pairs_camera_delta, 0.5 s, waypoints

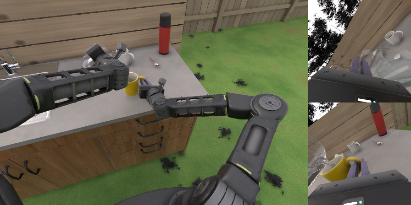R -54 -110 815, -33 -52 79, 92 -1 38, 11. L -251 -211 646, -54 -50 68, 39 57 73, 9. Camera 631, 0 -66 -75

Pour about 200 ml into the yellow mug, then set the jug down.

R: position x=+0 y=+0 z=-1 rotation rx=+0.0 ry=-0.3 rz=+0.3 grip=-11 | L: position x=+4 y=-3 z=-3 rotation rx=-0.3 ry=-1.3 rz=+1.1 grip=-9
